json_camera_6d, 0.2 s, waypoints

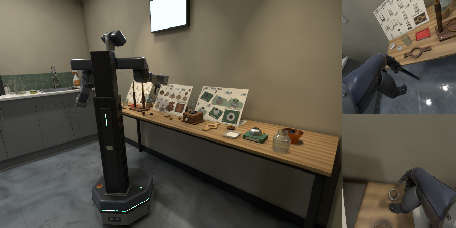R -142 -240 2120, -11 85 52, 91 -13 40, 45, tips 15 6 124, 15 88 125, 6 44 74, -10 41 66, -21 39 59. L -722 -226 1865, 3 96 27, -35 26 -90, 41, tips 14 -18 124, 24 -75 125, 6 -75 125, -10 -40 66, -22 -39 59. Base. Camera 473, -3 -96 -27
{"right": {"position": [-0.142, -0.240, 2.120], "rotation": [-0.412, -0.510, 0.755, 0.905, -0.133, 0.404], "gripper": 0.045, "thumb": [0.015, 0.006, 0.124], "index": [0.015, 0.088, 0.125], "middle": [0.006, 0.044, 0.074], "ring": [-0.010, 0.041, 0.066], "little": [-0.021, 0.039, 0.059]}, "left": {"position": [-0.722, -0.226, 1.865], "rotation": [0.936, 0.069, -0.345, -0.351, 0.260, -0.900], "gripper": 0.041, "thumb": [0.014, -0.018, 0.124], "index": [0.024, -0.075, 0.125], "middle": [0.006, -0.075, 0.125], "ring": [-0.010, -0.040, 0.066], "little": [-0.022, -0.039, 0.059]}, "base": [0.000, 0.000, 0.000]}

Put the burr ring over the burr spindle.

{"right": {"position": [-0.124, -0.199, 2.135], "rotation": [-0.300, -0.560, 0.772, 0.950, -0.104, 0.294], "gripper": 0.044, "thumb": [0.015, 0.006, 0.124], "index": [0.015, 0.088, 0.125], "middle": [0.006, 0.044, 0.074], "ring": [-0.010, 0.041, 0.066], "little": [-0.022, 0.039, 0.060]}, "left": {"position": [-0.722, -0.226, 1.865], "rotation": [0.936, 0.070, -0.345, -0.351, 0.260, -0.900], "gripper": 0.042, "thumb": [0.015, -0.018, 0.124], "index": [0.024, -0.075, 0.125], "middle": [0.007, -0.075, 0.125], "ring": [-0.010, -0.040, 0.066], "little": [-0.021, -0.040, 0.058]}, "base": [0.000, 0.000, 0.000]}
